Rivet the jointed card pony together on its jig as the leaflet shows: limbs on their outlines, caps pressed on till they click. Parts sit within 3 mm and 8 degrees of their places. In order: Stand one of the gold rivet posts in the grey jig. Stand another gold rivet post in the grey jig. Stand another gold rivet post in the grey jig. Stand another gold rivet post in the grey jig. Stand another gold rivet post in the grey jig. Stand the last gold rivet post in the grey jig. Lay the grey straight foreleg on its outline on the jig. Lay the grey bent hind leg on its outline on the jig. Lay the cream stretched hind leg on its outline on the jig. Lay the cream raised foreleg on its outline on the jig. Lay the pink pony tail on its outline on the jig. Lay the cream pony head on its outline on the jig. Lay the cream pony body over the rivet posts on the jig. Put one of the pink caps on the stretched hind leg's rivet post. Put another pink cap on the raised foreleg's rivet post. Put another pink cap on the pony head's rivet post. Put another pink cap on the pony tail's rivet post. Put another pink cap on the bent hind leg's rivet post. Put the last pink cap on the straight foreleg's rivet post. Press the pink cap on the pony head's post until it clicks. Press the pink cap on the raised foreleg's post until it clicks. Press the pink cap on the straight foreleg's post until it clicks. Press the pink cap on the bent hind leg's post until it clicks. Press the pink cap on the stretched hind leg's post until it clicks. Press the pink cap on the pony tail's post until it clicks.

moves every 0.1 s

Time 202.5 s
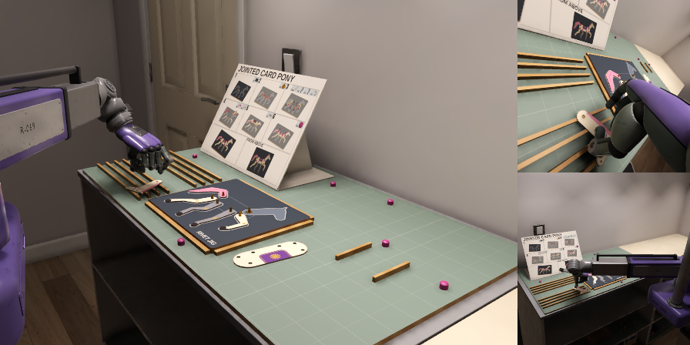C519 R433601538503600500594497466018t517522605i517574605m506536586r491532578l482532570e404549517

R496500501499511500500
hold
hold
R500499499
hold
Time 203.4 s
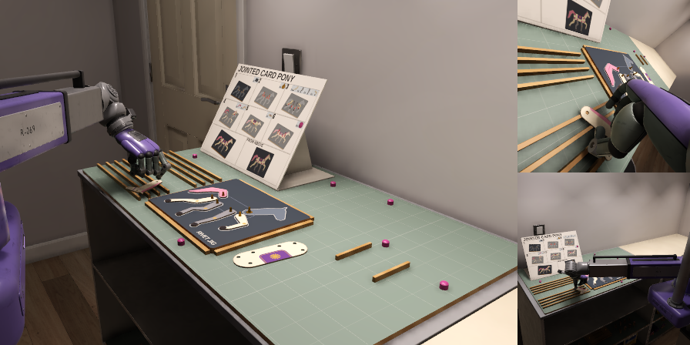C519 R433605538502600498592497460018t517522605i517574605m506536586r491532578l482532570e404552521

R501514499
R500511499
R500507499
R500503499
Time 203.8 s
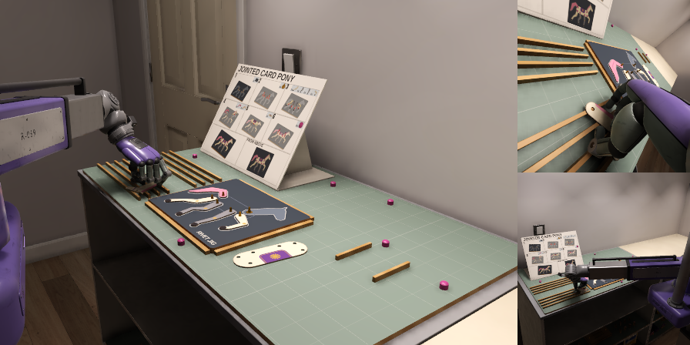C519 R432609538502600498591497460018t517522605i517574605m506536586r491532578l482532570e404557521

hold
Rt500502499i500498500
Rt501505499i501495500
hold
Rt500504500i500495500
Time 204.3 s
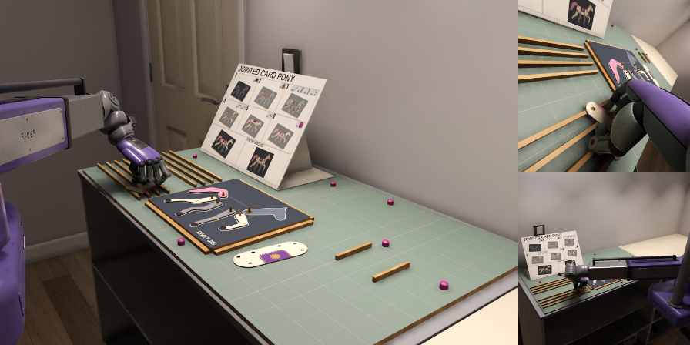C519 R432609538502600498592497460011t518526604i518569605m506536586r491532578l482532570e404557521

Rt500502500i500495499
Rt500502500i501495499
Rt500499500i500499500
Rt500501499i500498499m500499497r500499497l501500498
Rm500498496r500499496l502499496
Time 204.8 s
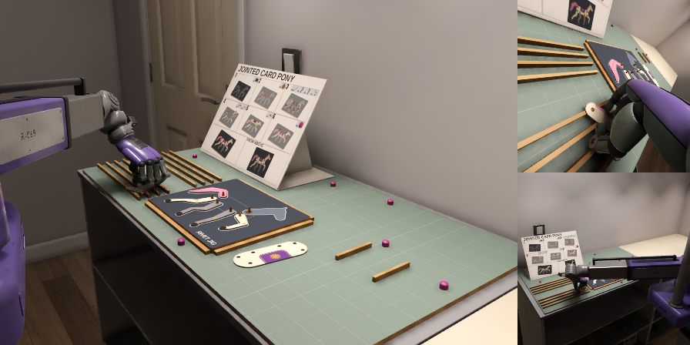C519 R433609538502600498592497460009t518527604i518566605m506536586r492532577l482532570e404557521

R500498499t500503499i501496499m500498496r500499496
R500497499m500498496r500499496l501499496
Rt500502499i500497499m500499496r500499496
Rr500499496l501500498
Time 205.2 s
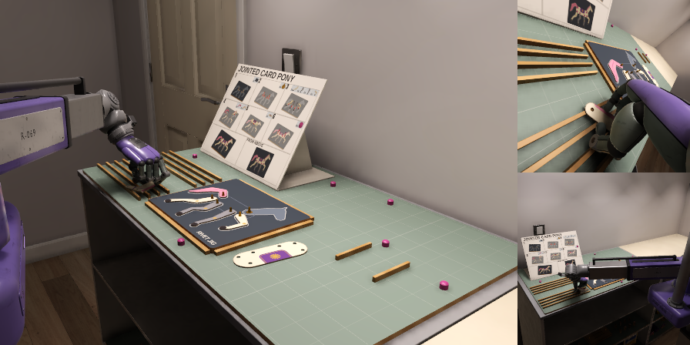C519 R432609538502600498592497460007t518528604i518566605m506534580r492530573l483531564e404556521

Rm500500498r500499497
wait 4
R501499499
hold
hold
R501490499
